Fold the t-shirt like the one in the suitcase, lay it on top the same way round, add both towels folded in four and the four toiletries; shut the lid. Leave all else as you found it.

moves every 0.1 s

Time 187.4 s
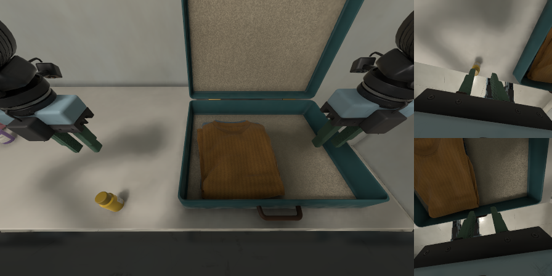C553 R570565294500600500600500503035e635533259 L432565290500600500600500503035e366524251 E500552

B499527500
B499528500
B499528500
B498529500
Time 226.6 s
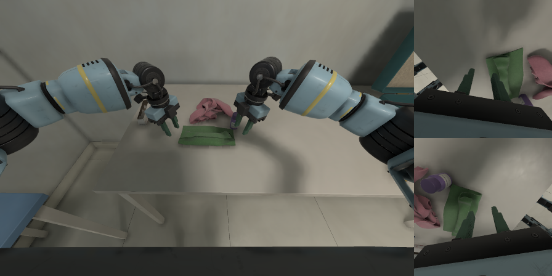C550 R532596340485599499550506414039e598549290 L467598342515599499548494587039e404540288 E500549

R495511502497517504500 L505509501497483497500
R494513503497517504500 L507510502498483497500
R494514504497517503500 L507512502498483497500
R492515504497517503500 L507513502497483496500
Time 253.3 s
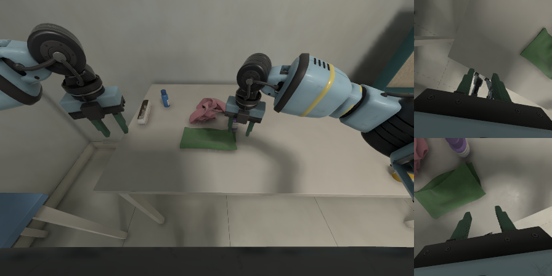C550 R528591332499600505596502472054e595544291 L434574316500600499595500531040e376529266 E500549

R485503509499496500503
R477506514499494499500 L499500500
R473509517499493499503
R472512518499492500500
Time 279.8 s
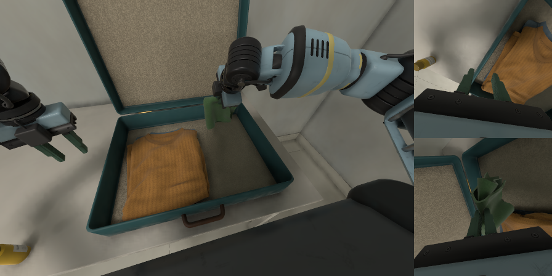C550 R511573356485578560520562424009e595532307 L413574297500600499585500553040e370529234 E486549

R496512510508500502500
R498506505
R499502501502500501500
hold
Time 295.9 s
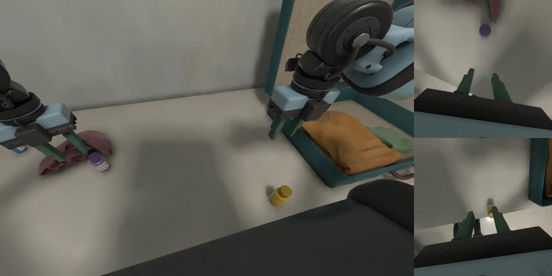C550 R548566306499600500597501525040e624532291 L413574297500600499585500553040e372529234 E486549

B503540500
B502539500
B502538500
B502538500
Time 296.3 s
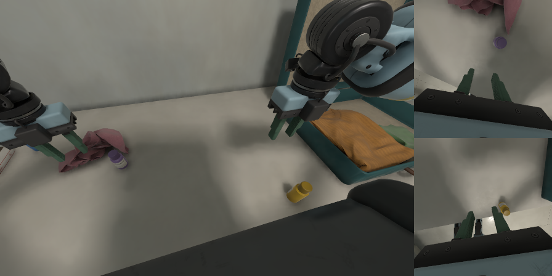C550 R548566306499600500597501525040e623532292 L413574297500600499585500553040e372529234 E486549

B502537500
B502537500
B502536500
B502536500
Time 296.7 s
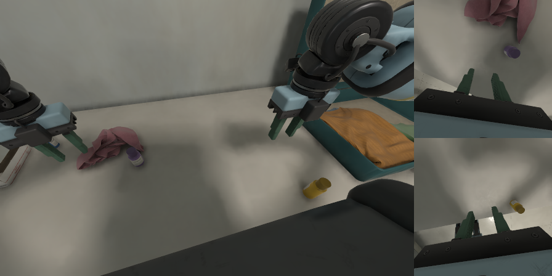C550 R548566306499600500597501525040e623532291 L413574297500600499585500553040e372529234 E486549

B502535500
B502534500
B502533500
B502532500
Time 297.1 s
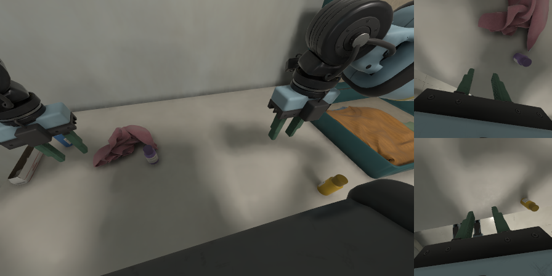C550 R548566306499600500597501525040e623532291 L413574297500600499585500553040e372529234 E486549

B502531500
B502531500
B502530500
B502529500
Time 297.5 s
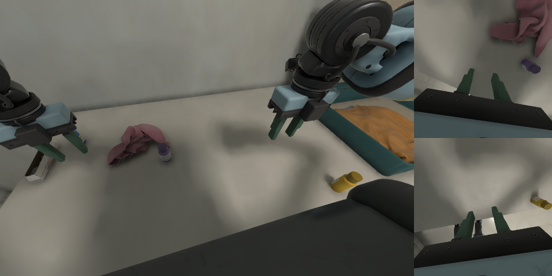C550 R548566306499600500597501525040e621532291 L413574297500600499585500553040e370529234 E486549

B502528500
B501527500
B501526500
B501524500
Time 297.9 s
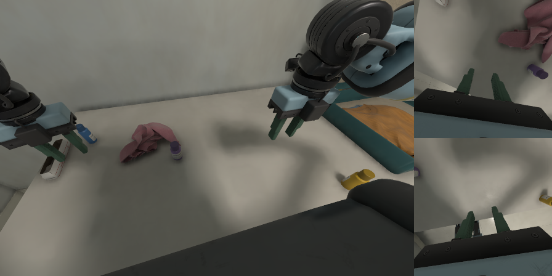C550 R548566306499600500597501525040e621532291 L413574297500600499585500553040e370529234 E486549

B502523500
B502523500
B501522500
B501520500
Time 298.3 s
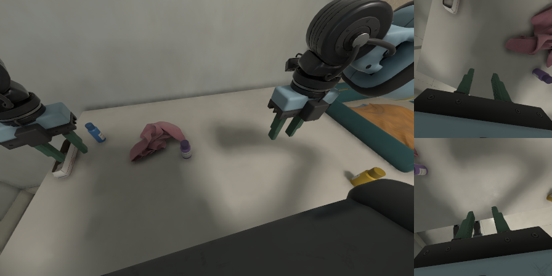C550 R548566306499600500597501525040e623532291 L414574297500600499585500553040e371529234 E486549

B501519500
B501518500
B501517500
B501516500
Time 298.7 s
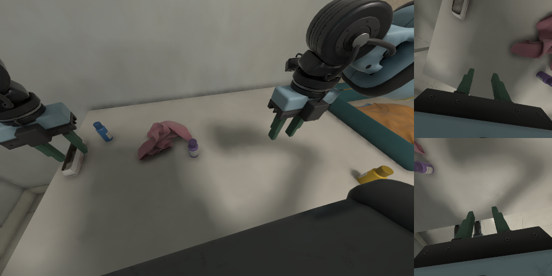C550 R548566306499600500597501525040e622532291 L413574297500600499585500553040e371529234 E486549

B501514500
B501513500
B501512500
B501511500
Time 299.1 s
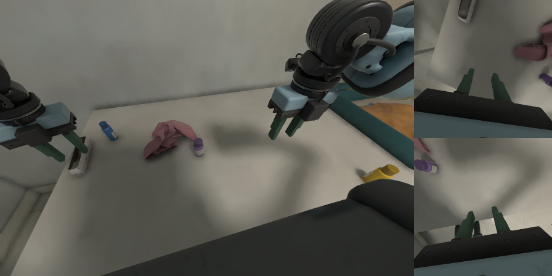C550 R548566306499600500597501525040e622532291 L413574297500600499585500553040e371529234 E486549

B500509500
B500508500
B500507500
B501506500
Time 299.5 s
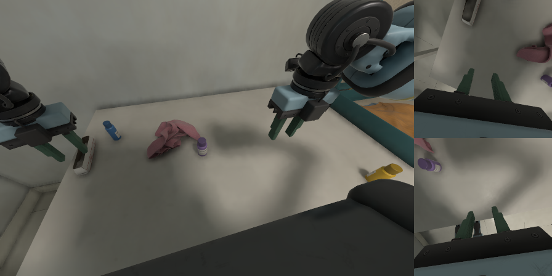C550 R548566306499600500597501525040e622532291 L413574297500600499585500553040e370529234 E486549

B501504500
B500503500
hold
hold
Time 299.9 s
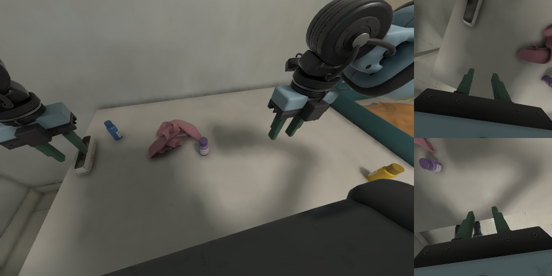C550 R548566306499600500597501525040e621532291 L413574297500600499585500553040e370529234 E486549

hold
hold
hold
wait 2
E514503
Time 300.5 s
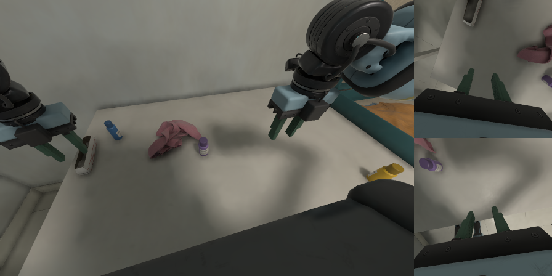C550 R548566306499600500597501525040e621532291 L413574297500600499585500553040e370529234 E486549

E536508
E555511
E556511
hold
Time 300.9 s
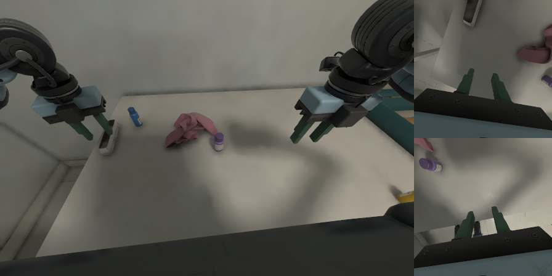C552 R562565297499600500600501507040e631532269 L428573312500600499593500537040e374529258 E496551

hold
hold
hold
hold
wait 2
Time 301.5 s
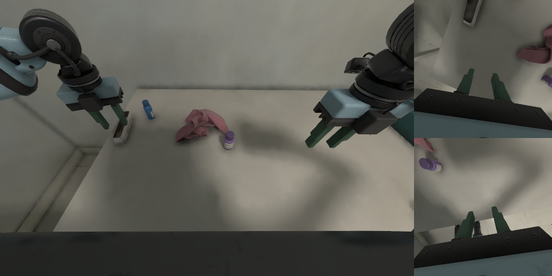C553 R566565293499600500600501501040e634531261 L433573317500600499595500531040e376528266 E500552

L508504502501501500500
L517509505502503500500
L527514508502505500500
L534517510503506500497
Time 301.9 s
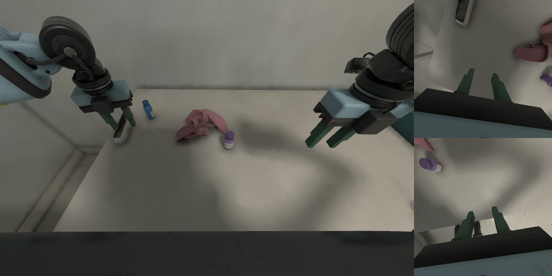C553 R566565293499600500600501501040e634531261 L438575318500600501596500528040e380529270 E500552

L537520511503507501500
L537519512504507501500
L537519512504507500500e527504521
L537519511504507500500e527503519
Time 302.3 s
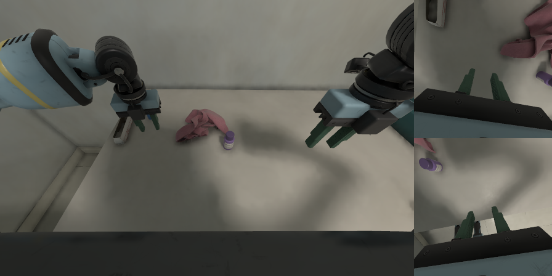C553 R566565293499600500600501501040e634531261 L456584324499600506599500517037e390532280 E500552

L537520511504507500500
L538520511504507500500
L538519511503506500500
L536518511503506500500
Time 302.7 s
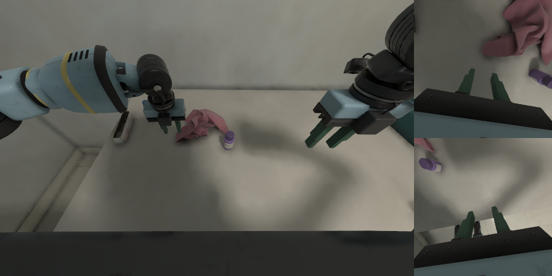C553 R566565293499600500600501501040e634531261 L470592328499599511600500508037e403535288 E500552

L529515509503505500500
L521511506503504500500
L511505503
L503502501
